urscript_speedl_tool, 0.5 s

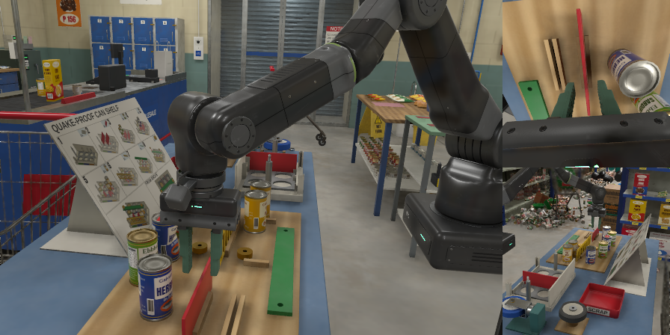R -66 325 543, 0 100 0, -99 0 13, 32. Base. Camera 419, 1 29 96, 100 -4 0

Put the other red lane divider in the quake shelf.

speedl(in_tool([0.005, 0.000, 0.074, 0.00, 0.00, 0.00]), a=5)
rq_move(254)
set_base([0.000, 0.000, 0.000])
